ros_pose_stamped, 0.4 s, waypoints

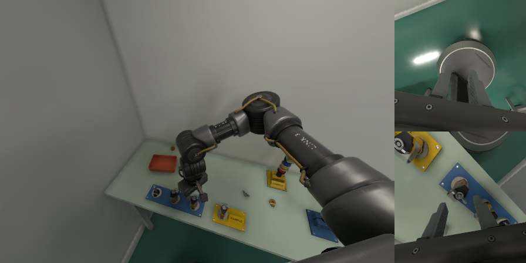R 418 -62 131, 0 0 -100, -46 89 0, 46. L 190 259 19, 0 0 -100, 50 -87 0, 30. Base. Camera 132 -18 749, 73 -15 -67, -21 -98 0
right_pose: {position: {x: 0.4181, y: -0.0622, z: 0.1310}, orientation: {x: -0.235, y: 0.972, z: -0.001, w: 0.001}}
right_gripper: {position: 0.0461}
left_pose: {position: {x: 0.1897, y: 0.2595, z: 0.0187}, orientation: {x: -0.966, y: -0.259, z: 0.000, w: 0.001}}
left_gripper: {position: 0.0299}
base: {forward: 0.0000, left: 0.0000, turn_left: 0.000}

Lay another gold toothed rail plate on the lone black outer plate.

right_pose: {position: {x: 0.4183, y: -0.0616, z: 0.1306}, orientation: {x: -0.235, y: 0.972, z: -0.002, w: 0.000}}
left_pose: {position: {x: 0.1894, y: 0.2602, z: 0.0185}, orientation: {x: -0.966, y: -0.259, z: 0.000, w: 0.000}}
base: {forward: 0.0109, left: 0.0006, turn_left: 0.107}
